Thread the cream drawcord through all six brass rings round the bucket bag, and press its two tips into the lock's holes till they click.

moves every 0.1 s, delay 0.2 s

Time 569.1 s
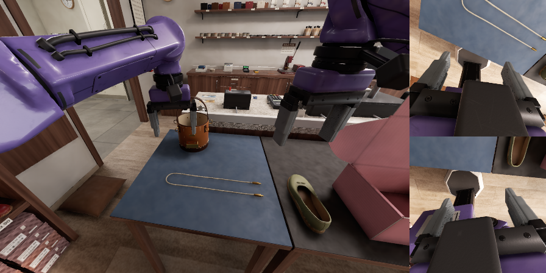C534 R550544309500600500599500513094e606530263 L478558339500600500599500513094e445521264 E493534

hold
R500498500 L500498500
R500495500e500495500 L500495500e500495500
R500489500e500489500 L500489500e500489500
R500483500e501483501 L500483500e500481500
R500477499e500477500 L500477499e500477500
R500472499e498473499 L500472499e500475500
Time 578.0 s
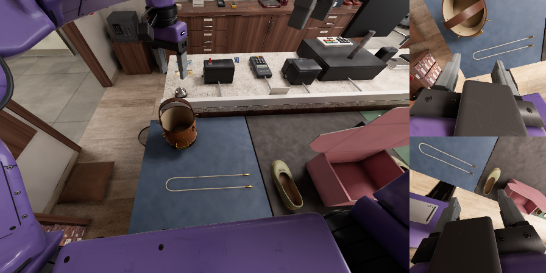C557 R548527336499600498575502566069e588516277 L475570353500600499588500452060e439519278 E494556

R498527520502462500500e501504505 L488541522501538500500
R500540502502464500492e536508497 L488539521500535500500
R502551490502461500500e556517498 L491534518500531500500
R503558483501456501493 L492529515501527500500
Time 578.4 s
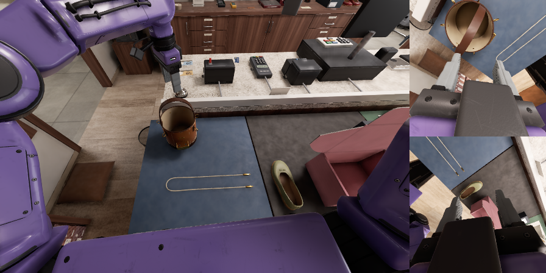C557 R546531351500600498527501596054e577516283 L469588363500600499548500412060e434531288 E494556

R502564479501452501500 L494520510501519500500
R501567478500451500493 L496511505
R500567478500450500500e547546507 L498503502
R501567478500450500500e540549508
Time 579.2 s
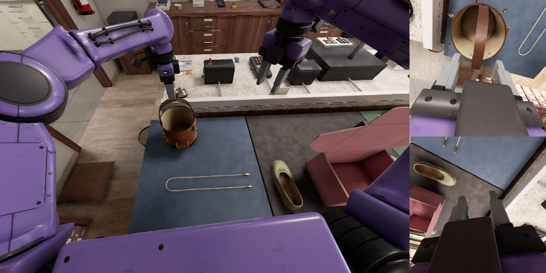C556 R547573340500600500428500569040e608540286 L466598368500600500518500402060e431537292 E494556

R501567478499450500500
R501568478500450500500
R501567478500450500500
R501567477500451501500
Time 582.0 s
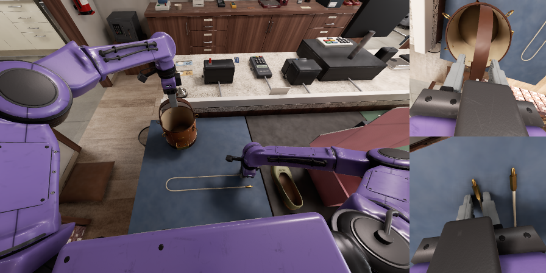C556 R547678311500600500496500400020e619589283 L465611368500600500521500402044e429541294 E494556

R500500500500499500480 L499500501500499500460
L500500500500499500460
L500500500500500500461
hold
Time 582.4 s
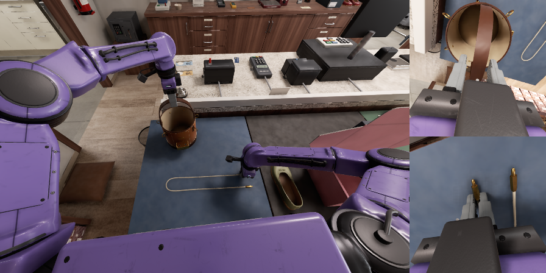C556 R547679311500600500496500400010e619589283 L465611368500600500521500402024e429541294 E494556

hold
hold
hold
hold
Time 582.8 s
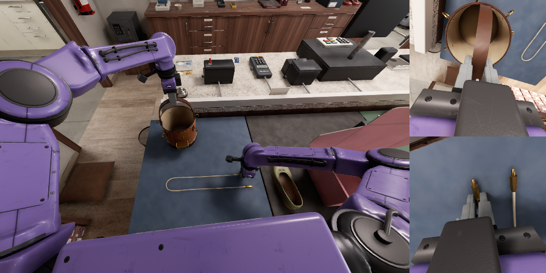C556 R547679311500600500497500400009e619589283 L465611368500600500521500402022e429541294 E494556

R500489500497510504500
R499477499494522508500
R495462496489536513500
R489453492483546516500 L500499500
R478451487477551518500 L500494500
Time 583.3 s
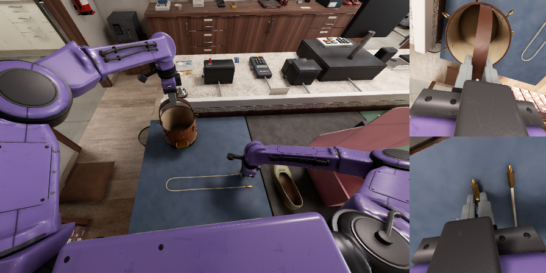C556 R547674311494600497481496402009e622586280 L465611368500600500521500402022e429541294 E494556

R468453482471551519500 L500488499
R461457478465548519500 L502481496
R458459476461545519500e504501491 L506478489
R457461475456542518500e502504495 L512480478501502500500
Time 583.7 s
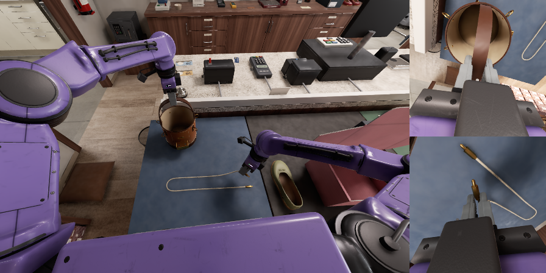C557 R541659306470594483438468428009e626581274 L465610368500600499521500402022e429541293 E494556

R457462474453538517500 L517486467500503499500
R456461475449534515500 L521492460500504499500
R456462475446530513500 L522496457499504500500
R456462476443526510500 L523498456499504500500e495482484
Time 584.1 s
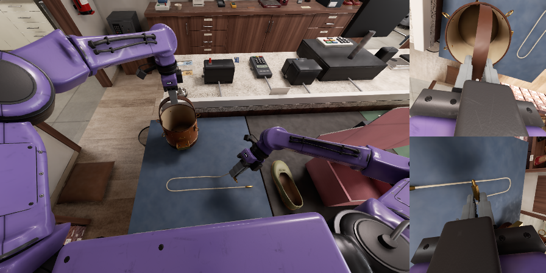C556 R526645298438571465427432492009e626581272 L469604362500600501519501402022e428534290 E494556

R457462476441522507500 L523498455499504500500e496484485
R457462475440517503500 L523498455499505500500e497484485
R458463475440512500500 L523497455499505500500e500484486
R464468479448507499500 L523497455499505500500
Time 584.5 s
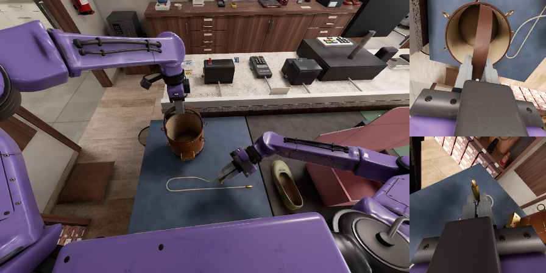C556 R511632290418534454444442559009e625584275 L477604347500600501515501401022e425527283 E494556

R473476484460504498500 L523498456499504500500
R484486490476501498500 L521499460499504500500
L518503465499503501500
R499498498497500500500 L513509476
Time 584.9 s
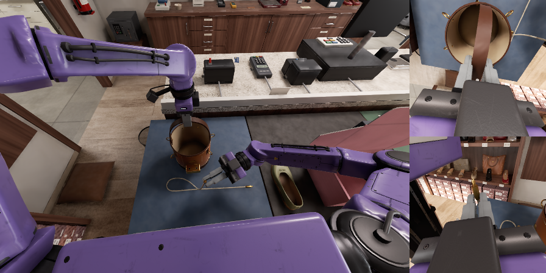C556 R498620283412504452452491587009e620589281 L485604332501600501509500400022e426521278 E494556

L507515486500501500500
L502515495
R499500500 L500512498
hold
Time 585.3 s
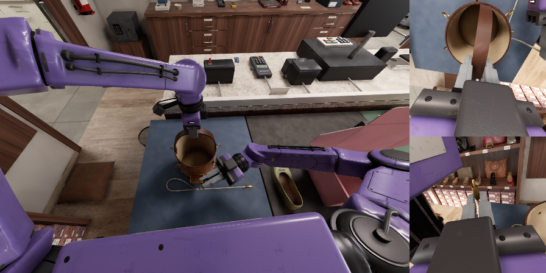C556 R496619282412500452452500588009e619589282 L490608322501600501506501400022e427519277 E494556

L500503499499500501522
hold
hold
hold
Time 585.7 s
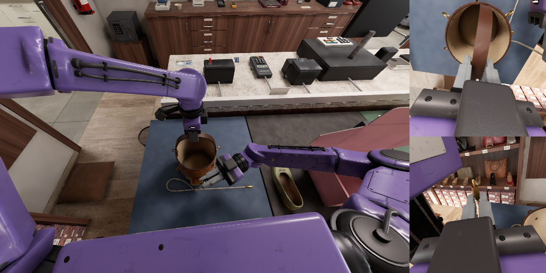C556 R496619282412500452452500588009e619589282 L490610322500600500506500400040e428520277 E494556

hold
hold
hold
hold
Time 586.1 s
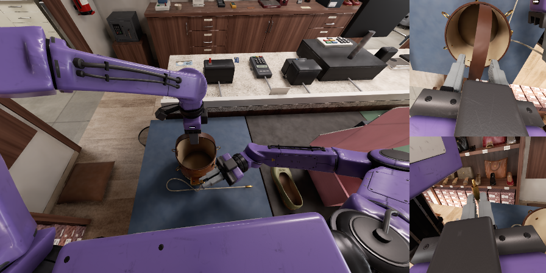C556 R496619282412500452452500588009e619589283 L490610322500600500506500400044e429520277 E494556

hold
R502504501494498497500 L500494501
R505509502487495493500 L500488501500502500497
R509515503477494487500 L500481500501509501500e494499497
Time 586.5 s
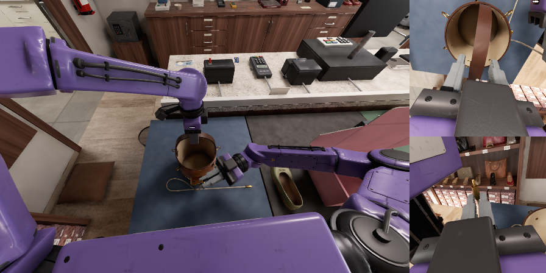C556 R496619282412500452452500588009e619589283 L490610322500600500506500400044e428520278 E494556

R512519503470494482500 L501480496501519503493
R513521504465500480500 L508484486501532505500
R513522505464506481500 L516491476500543507493
R514523505464514483500 L523503468499550508500
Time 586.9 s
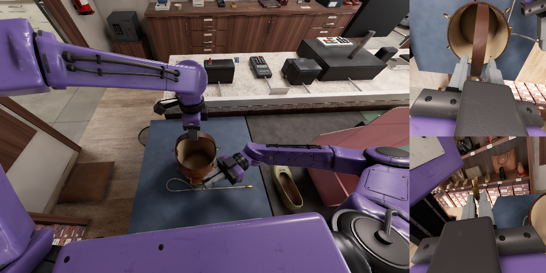C556 R499623282415499447449527582009e618589285 L490605322499600501497501400034e427519276 E494556

R514523505466520486500 L526513467498552509493e517510514
R514523506468525490500 L527522469497552510500e522515519
R512523508470529494500 L527526473496552510500e527520522
R510523510472532497500 L526531480495552510500e530525524
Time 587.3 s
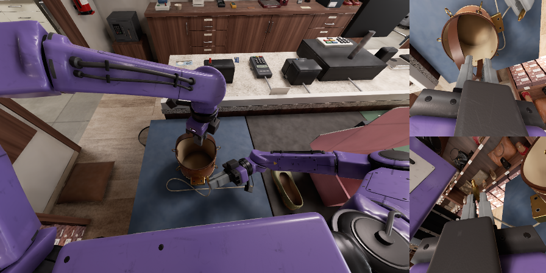C556 R504631284409497460469569566009e621589280 L497605313491600503444497417020e430520279 E494556

R508522512474534500500 L525535487494551510500e532531525
R504520515476535502500 L524539496492551510500
R499517518476535504500 L522541503491550511500
R492511521477535507500 L519542509490550511500
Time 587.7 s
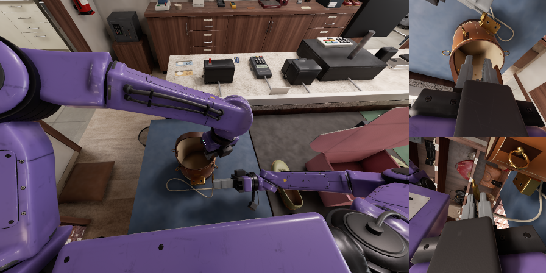C556 R507639288400494497493590544009e626591270 L506615305481598507407484467020e441529287 E494556

R487505521477535509500 L517541512489549511500
R487502518481530509500 L513535512490541510500e522543514
R489501514485523507500 L510526510493532508500
R494500509492514504500 L506515506496518504500
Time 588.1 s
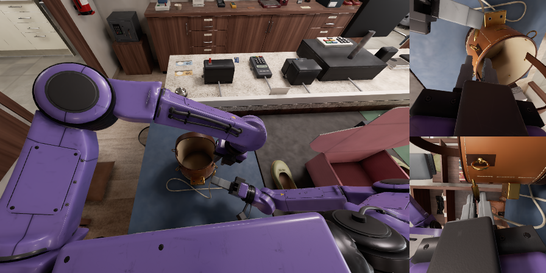C556 R506644294409492540499598517009e624599266 L513629307472596509409471529020e452544294 E494556

hold
R499499501 L500502502500502500500
R499499500500500501500
L499500500
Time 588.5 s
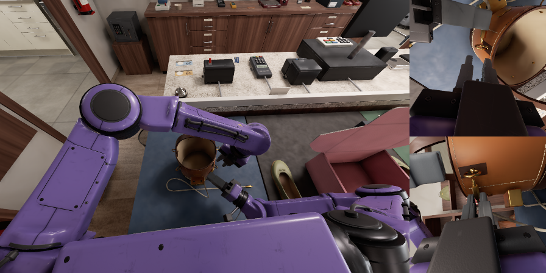C556 R503644298420494559495600504009e621607265 L517636309468594511424468556020e457553297 E494556

hold
hold
R501500503 L498506500500500500495
R502500505500501500500 L496511501
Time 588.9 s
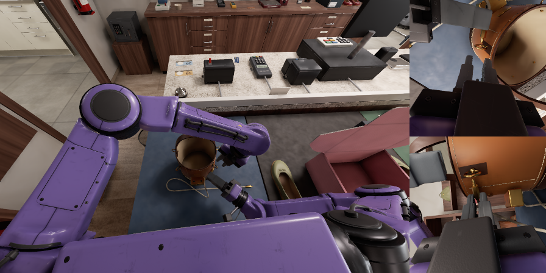C556 R503644298420493559494600504009e621607266 L516637309468594511424468556020e457553297 E494556

R504500509 L494515501
R506500510 L495513502
R508500511 L495512501
R509500511 L496511501
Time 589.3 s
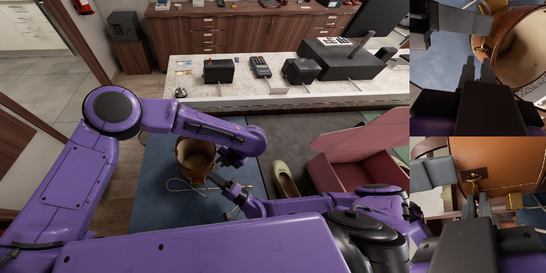C556 R504644300420493560494600504009e621607266 L515640310468594511424468556015e456554297 E494556

R509500509 L496512501
R508499507 L496511501
R505499505 L497508501
R502499503
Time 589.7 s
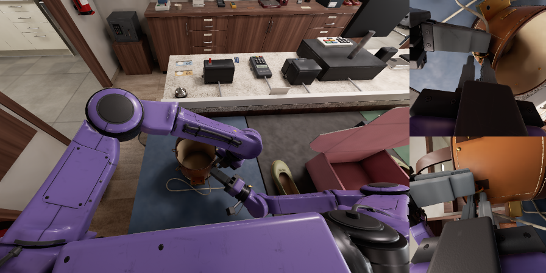C556 R507644304420493560494600504009e622604266 L514644310468594511424467556015e456556298 E494556

hold
hold
L499501500500499500485
hold
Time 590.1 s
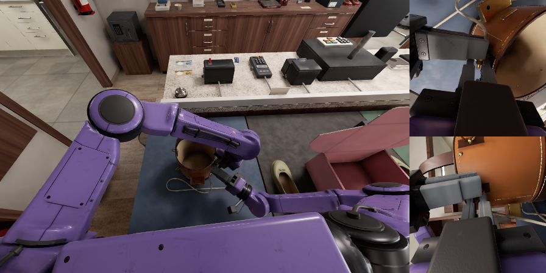C556 R508644305420493560494600504009e623603266 L513646311468594511424467556015e455557298 E494556

hold
hold
hold
hold
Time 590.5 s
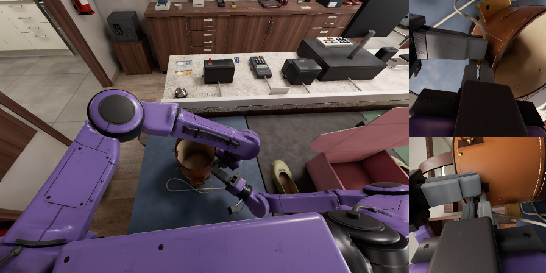C556 R508644304420493560494600504009e623603266 L513646311468594511424467556010e456557298 E494556

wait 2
R499499500501500500510
R499499500500500500505
hold
R500500499 L504500504498500498500
R500500498 L510500512496500496500
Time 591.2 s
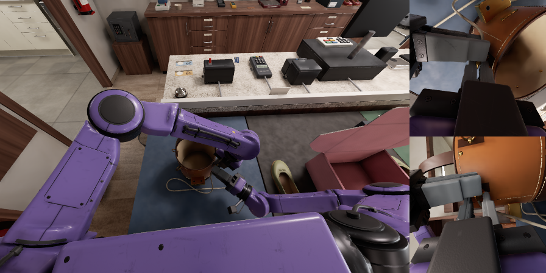C556 R508644304420493560494600504019e623603266 L513646310468594511424467556009e456557298 E494556

R501500497 L515499520495500493500
R503500496 L517499524495500492500e498517504
R507501493 L513500521496492493500e498515503
R513501489501500500503 L506500514498480496500e502508501
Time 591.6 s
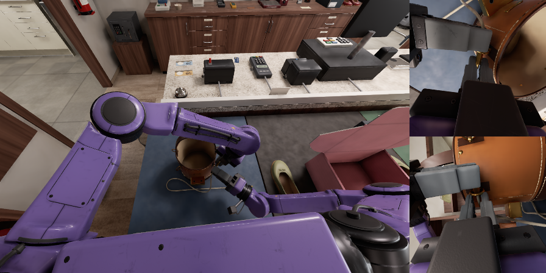C556 R508644304420493560494600504014e623603266 L516646314471596507423472557009e455560299 E494556

R522501493499499497500 L500500508500469498500e503499499
R532499502496497493503 L499499505501464499500e504497499
R538498515495495488500 L501499504500462500500
R539497524498494485500 L504499504500462500500
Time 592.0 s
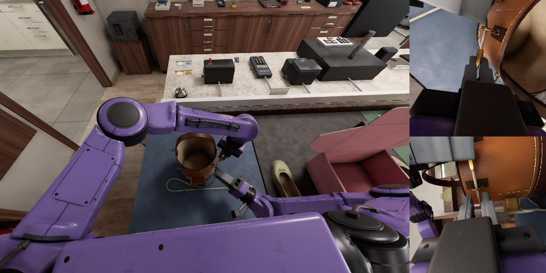C556 R512644301420494560495600504017e625600263 L519646319477597499411479542009e456563299 E494556

R525498525500495488500 L504500504500470500500
R505500522 L503500502500483500500
R486502517
R477502516
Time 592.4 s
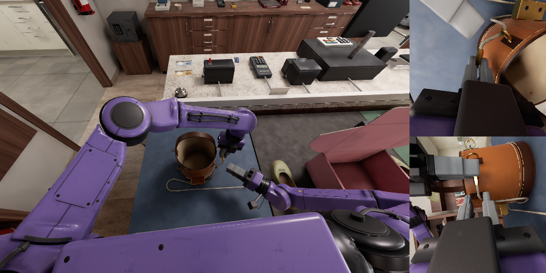C556 R525643308416508554510599501020e631584257 L520646321479597490402479499009e458562299 E494556

R481502512
R489501507500500499480
hold
hold
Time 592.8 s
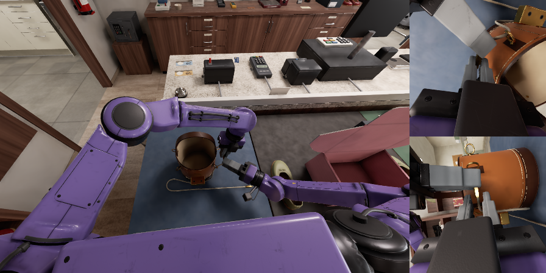C556 R519644313416509554512599501020e629589261 L520646321480597488402479494009e458562298 E494556

hold
hold
hold
hold
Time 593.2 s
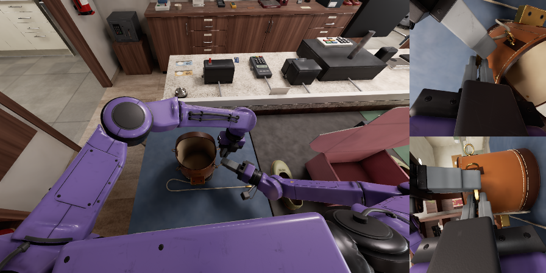C556 R518644314416510554513599501009e629590262 L520646321480597489402479494009e458562299 E494556

hold
hold
hold
hold
